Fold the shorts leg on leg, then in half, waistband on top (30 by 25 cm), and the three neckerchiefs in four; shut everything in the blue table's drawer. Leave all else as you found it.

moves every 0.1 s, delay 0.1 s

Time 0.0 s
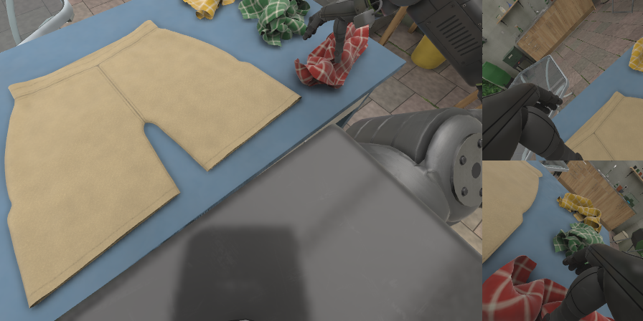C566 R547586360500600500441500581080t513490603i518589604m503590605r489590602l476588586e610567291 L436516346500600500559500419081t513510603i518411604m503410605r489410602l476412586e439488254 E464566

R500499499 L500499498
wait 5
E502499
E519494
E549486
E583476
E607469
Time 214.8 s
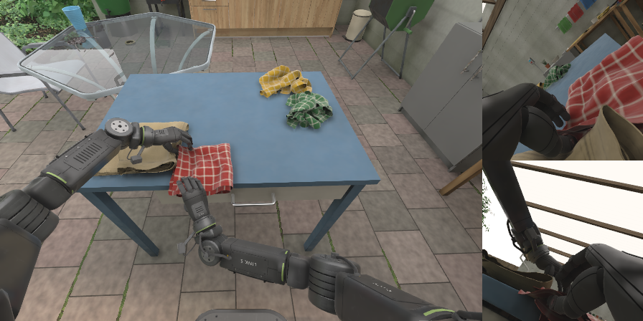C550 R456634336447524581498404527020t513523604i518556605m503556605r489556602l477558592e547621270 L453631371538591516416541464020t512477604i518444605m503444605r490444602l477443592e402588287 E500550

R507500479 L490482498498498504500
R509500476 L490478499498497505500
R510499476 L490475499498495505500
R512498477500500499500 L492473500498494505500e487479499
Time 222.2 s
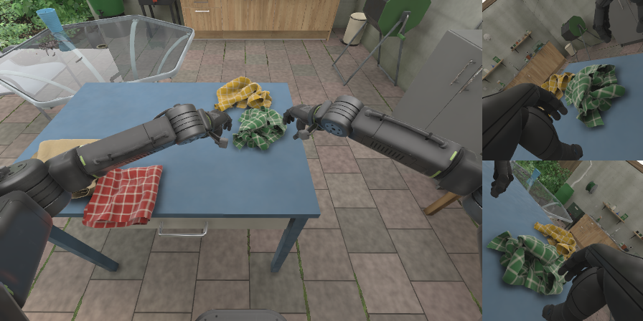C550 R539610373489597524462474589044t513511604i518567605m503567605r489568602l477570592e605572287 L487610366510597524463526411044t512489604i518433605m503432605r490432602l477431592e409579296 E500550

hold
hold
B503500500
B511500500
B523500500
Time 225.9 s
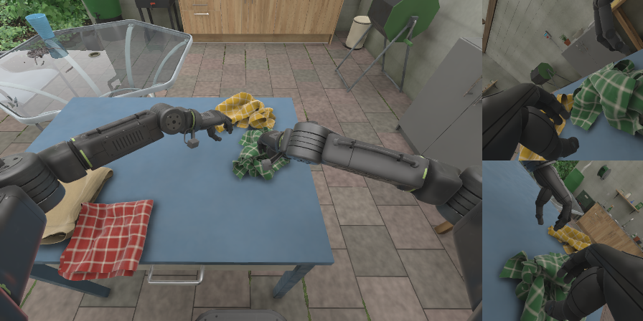C550 R515616347495599512463487592034t513516605i518563605m503563605r489563602l477565592e595579292 L488619376529594520423535447027t512480604i518441605m503440606r490440602l477439592e411578299 E500550

R469521492497502499500 L512515511501511499500
R472520494498502499500 L511514510501509499500
R477516496499502499500 L510512507501508499500
R485510498 L507507504
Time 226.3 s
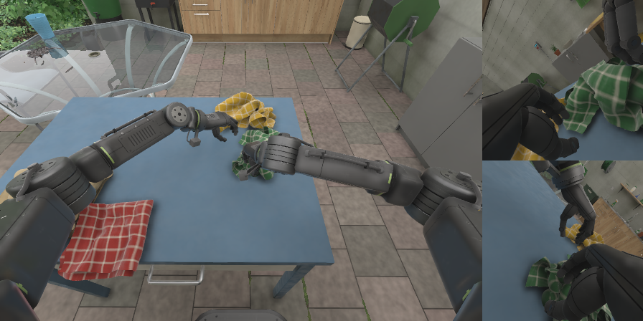C550 R505623344497600509466491593034t513516605i518563605m503563605r489563602l477565592e586585296 L492624379533593517418537457027t512480604i518441605m503441605r490440602l477439592e421583301 E500550

L504504501
hold
R500500499 L501499499
hold
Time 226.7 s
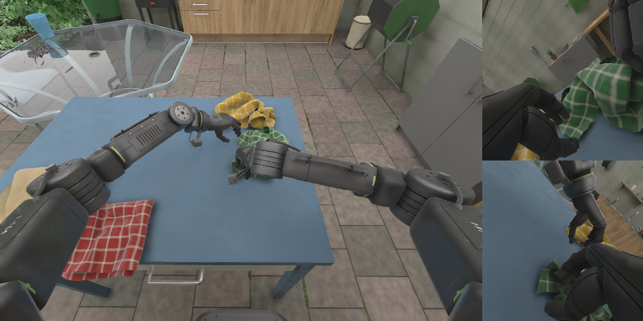C550 R502625344497600509466491594034t513516605i518563605m503563605r489563602l477565592e584586296 L493625380534593516417538460027t512480604i518441605m503441605r490440602l477439592e423584301 E500550

hold
hold
R499501501499501500500t500503500i500497500m500497500r500497500l500498500 L503500501499499502500
R498503502i500498500m500499500r500494500l500494500 L505501503498498504500
R497506504499502500500t501508498i500496499m500498499r500494500l500494500 L508502506497496507500
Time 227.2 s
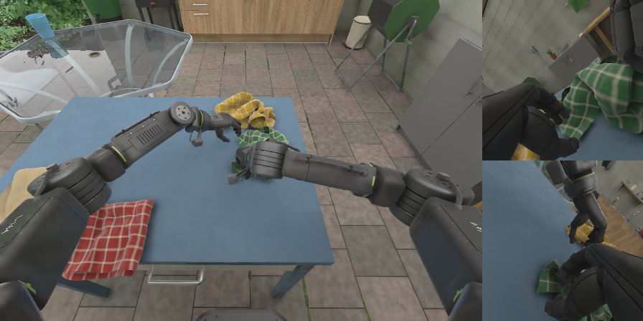C550 R502626345497600508467492594030t513518605i518561605m503561605r489560602l477562592e584586296 L494626381532593516416536459027t512480604i518441605m503441605r490440602l477439592e424583302 E500550

R496508505499503500500t500501500i500499500m500499500r500498500l500498500 L510504508496495508500
R496510505499503500500t500505499i500497500m500498500r500497500l500497500e491502503 L511506509495494509500
R496511504499503500500t499497501i500500501m500499501r500503500l500502500 L510509508495493510500
R497513504499503500500r500503500 L509510508495493510500
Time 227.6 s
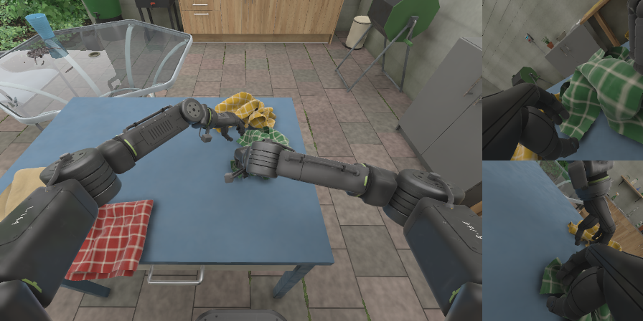C550 R501629347498600507470493595024t513522604i518559605m503559605r489557602l477559592e581587297 L497628384522597512416525452027t512480604i518441605m503441605r490440602l477439592e431579305 E500550

R498513503499503500500i500501500l500503500 L509511508495493510500
R499514502499503499500t500499500 L507513507495494508500
R499514501 L506515505496495507500
R499513500500502499500m500500499 L505515504497496506500
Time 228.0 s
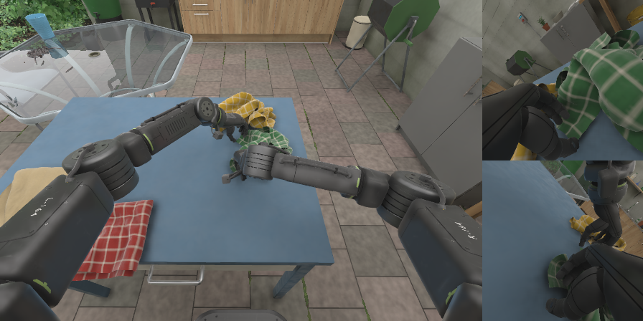C550 R500634348499600505473494596028t512519605i518560605m503559606r489560602l477561592e579589297 L499633387512599507418514445027t512480604i518441605m503441605r490440602l477439592e440577308 E500550

R499510499500502500500 L504514502497497505500
R500506499 L502509501
R500503499
hold
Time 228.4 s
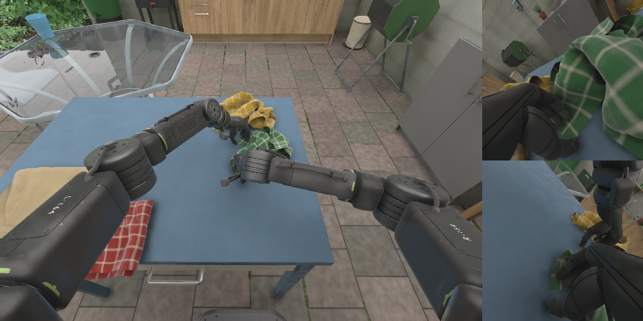C550 R500636348499600505475494597027t512519604i518560605m503559605r489560602l477562592e578590297 L500636388508600505419509442027t512481604i518441605m503441605r490440602l477439592e447577308 E500550

Lt500500501
R500501500r500500499
hold
R500501501t501504500i500495500m500496500r500495500l500496500 Lt500495500i500505500m500504500r500504500l500505500
R500501502r500496501 L501502499
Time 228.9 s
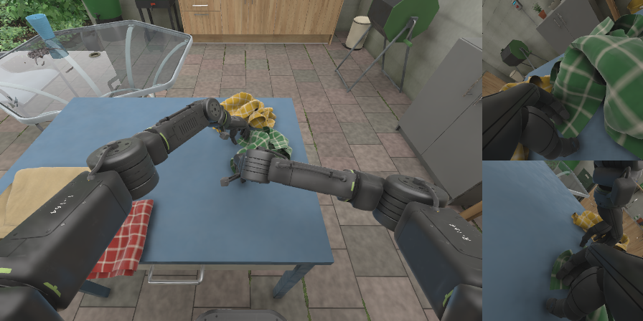C550 R500636348499600505475495597026t512519604i518558605m503558605r489559602l477561592e578590297 L500636388507600505419509442026t513480605i518442605m503441605r490441602l477440592e448577309 E500550

R499501503t500505500i500495500m500496500r500496500l500495500 L502502500t500494500i500505500m500504500r500504500l500505500
R499501503t500505500i500495500m500496500r500495500l500495500 L504502501t500494500i500505500m500504500r500504500l500505500
R499501504t500505500i500495500m500496500r500495500l500495500 L504502501t500494499i500505500m500504500r500504500l500505500
R499501504t500505500i500495500m500495500r500495500l500494500 L504502500t500493499i500505500m500505500r500504500l500506500
